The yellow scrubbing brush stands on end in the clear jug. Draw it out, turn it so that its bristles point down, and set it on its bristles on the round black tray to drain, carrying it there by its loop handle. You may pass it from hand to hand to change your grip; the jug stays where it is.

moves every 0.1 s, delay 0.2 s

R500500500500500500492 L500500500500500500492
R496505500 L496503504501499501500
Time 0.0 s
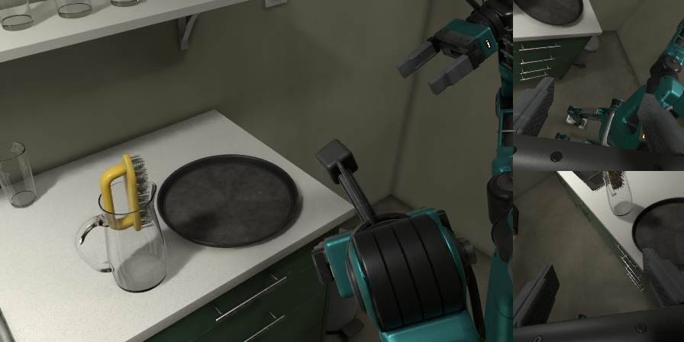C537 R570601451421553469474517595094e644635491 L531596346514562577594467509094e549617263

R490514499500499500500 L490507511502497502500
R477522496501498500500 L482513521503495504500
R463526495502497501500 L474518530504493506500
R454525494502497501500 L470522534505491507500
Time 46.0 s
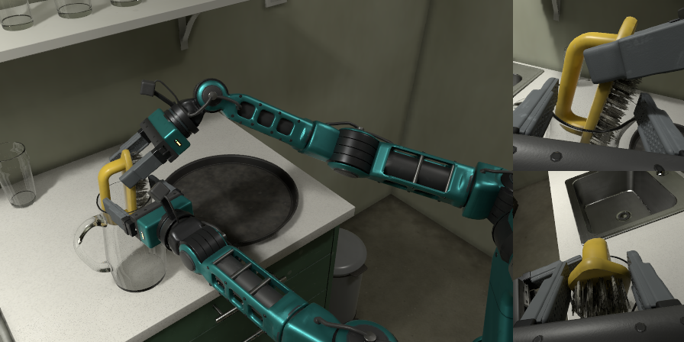C537 R437637430424550458454505588062e546638448 L441646428431505572572499569085e533644339

hold
hold
hold
R500493500
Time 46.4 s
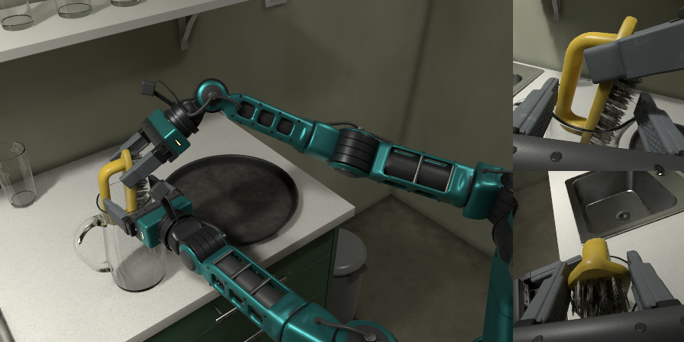C537 R437637430424550458454505588062e546638448 L441646428431505572572499569085e533644339

hold
hold
hold
hold
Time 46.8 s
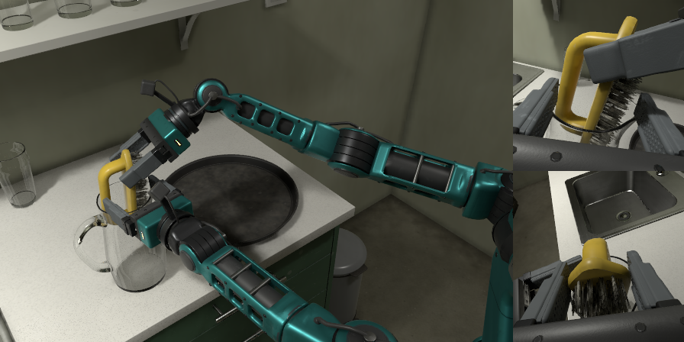C537 R437637430424550458454505588062e546638449 L441646428431505572572499569085e533644339

hold
hold
hold
hold
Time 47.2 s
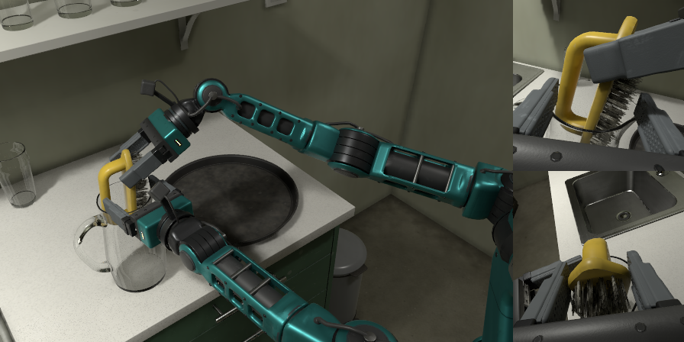C537 R437637430424550458454505588062e546638449 L441646428431505572572499569085e533644339

hold
hold
R500493500
hold
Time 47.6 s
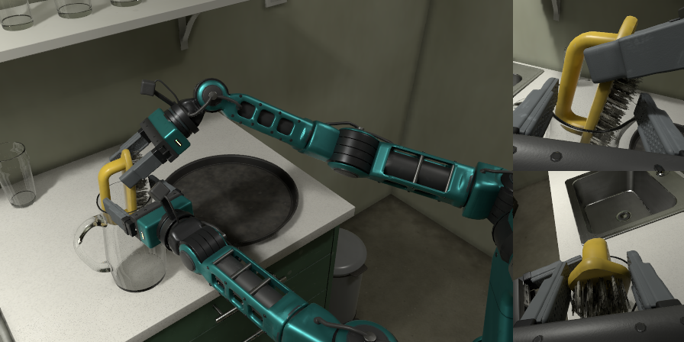C537 R437637430424550458454505588062e546638449 L441646428431505572572499569085e533644339

hold
hold
hold
hold
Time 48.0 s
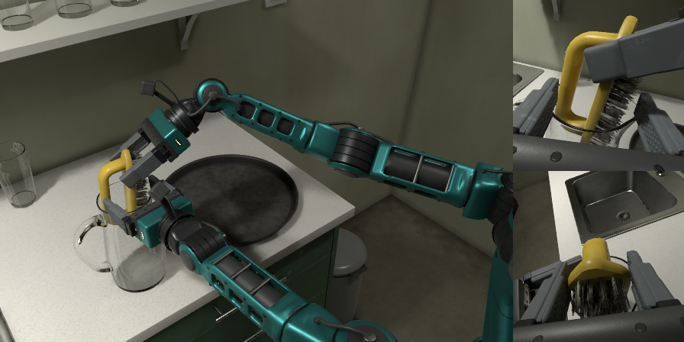C537 R437637430424550458454505588062e546638449 L441646428431505572572499569085e533644339

hold
hold
hold
hold
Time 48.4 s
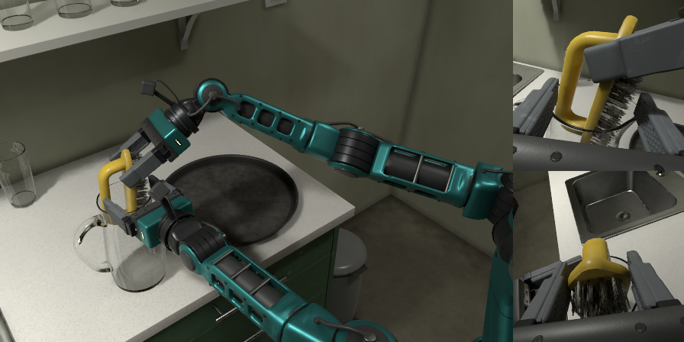C537 R437637430424550458454505588062e546638449 L441646428431505572572499569085e533644339

R500493500
hold
hold
hold
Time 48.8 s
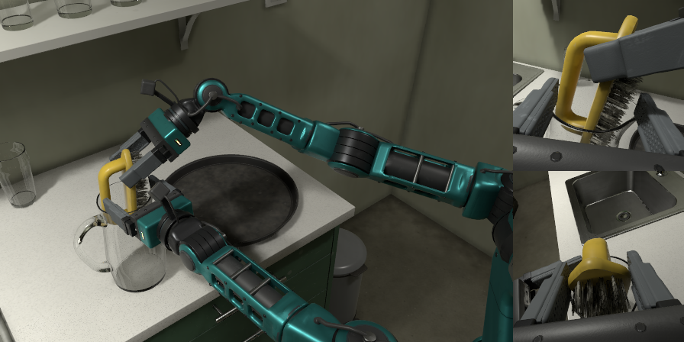C537 R437637430424550457454505588062e546638449 L441646428431505572572499569085e533644339

hold
hold
hold
hold
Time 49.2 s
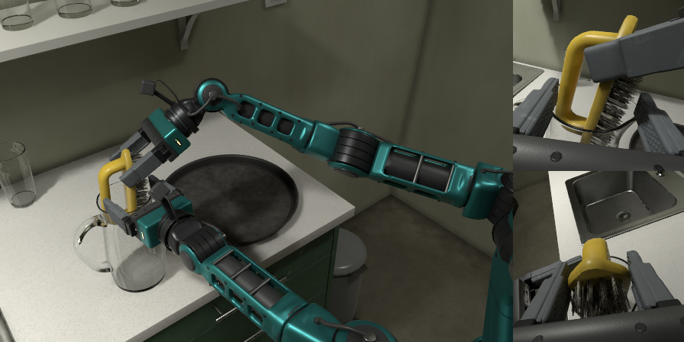C537 R437637430424550457454505588062e546638449 L441646428431505572572499569085e533644339

R500493500
hold
hold
hold
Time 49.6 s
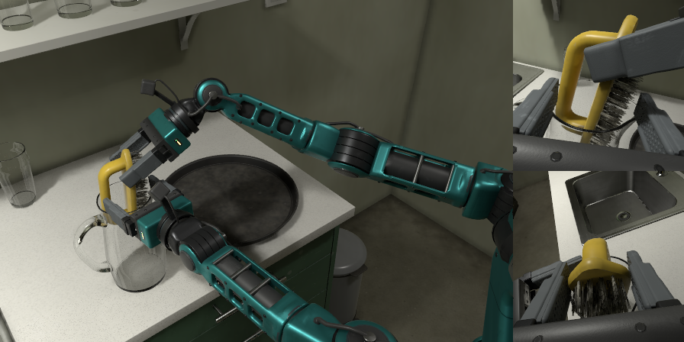C537 R437637430424550457454505588062e546638449 L441646428431505572572499569085e533644339

hold
hold
hold
hold
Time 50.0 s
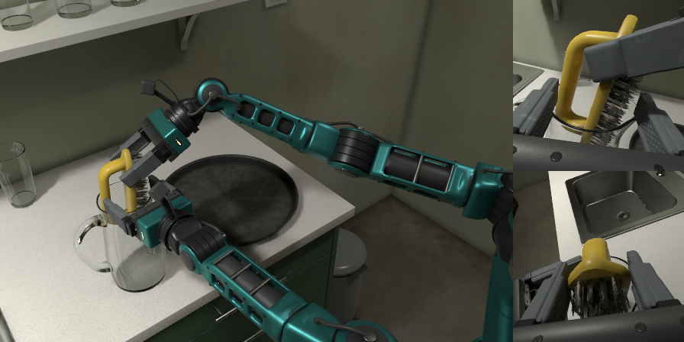C537 R437637430424550457453505588062e546638449 L441646428431505572572499569085e533644339

hold
hold
hold
hold
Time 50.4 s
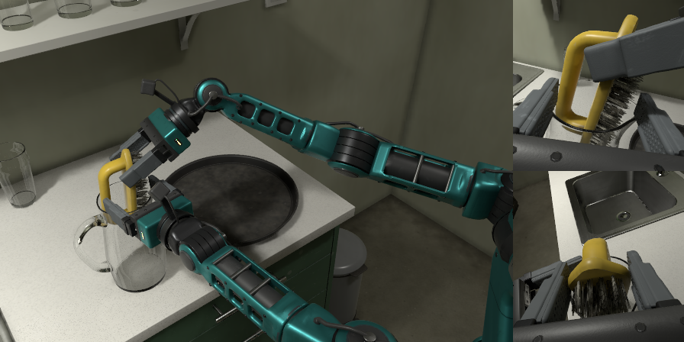C537 R437637430424550457453505588062e546638449 L441646428431505572572499569085e533644339

hold
hold
R500493500
hold
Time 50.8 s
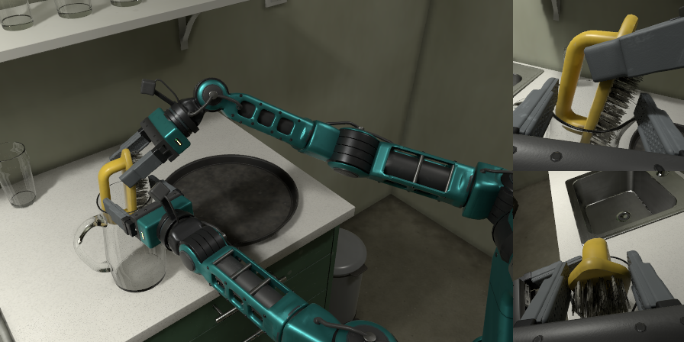C537 R437637430424550457453505588062e546638449 L441646428431505572572499569085e533644339

hold
hold
hold
hold
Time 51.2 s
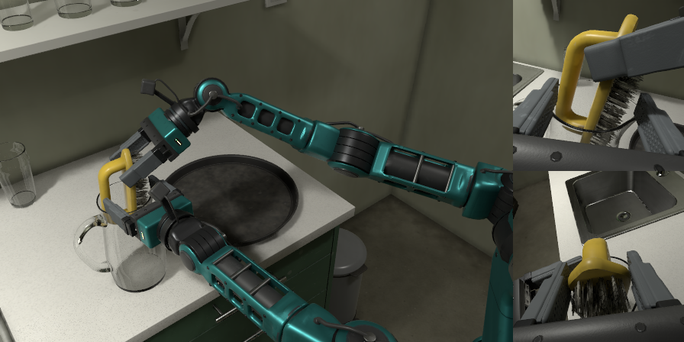C537 R437637430424550457453505588062e546638449 L441646428431505572572499569085e533644339

hold
hold
hold
hold
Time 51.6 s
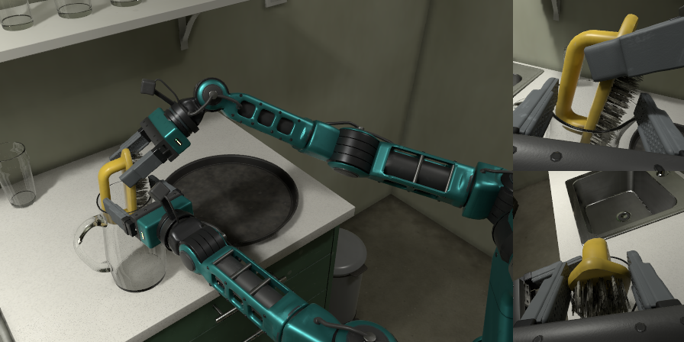C537 R437637430424550457453505588062e546638449 L441646428431505572572499569085e533644339

hold
R500493500
hold
hold
